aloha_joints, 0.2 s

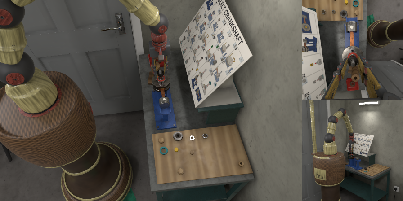R joints 0 21 34 91 0 35 -74, 589 -2 254, -1 0 -100, -96 28 1, 35. Torso joints 375. Base. Camera 302 -709 1096, 17 55 -82, 92 -39 -7
[0.005, 0.365, 0.589, 1.585, -0.002, 0.608, -1.285, 0.27, 0.375, 0.000, 0.000, 0.000]

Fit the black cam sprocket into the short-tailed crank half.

[0.006, 0.388, 0.598, 1.575, -0.004, 0.586, -1.285, 0.22, 0.375, 0.000, 0.000, 0.000]
